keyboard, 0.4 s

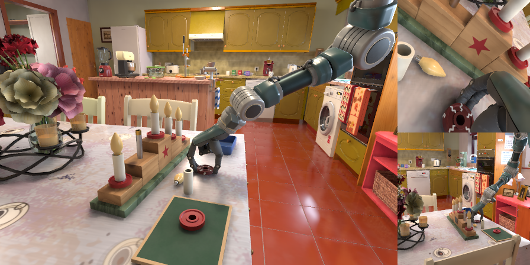R 21 281 556, 0 100 0, -95 0 32, 43, tips 15 14 124, 24 71 125, 6 72 125, -10 42 56, -22 41 51. Base. Camera 297, 1 30 95, 100 -2 0

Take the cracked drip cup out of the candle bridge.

> f1 z2 thumb -1 -17 2 index 1 10 2 middle 0 9 2
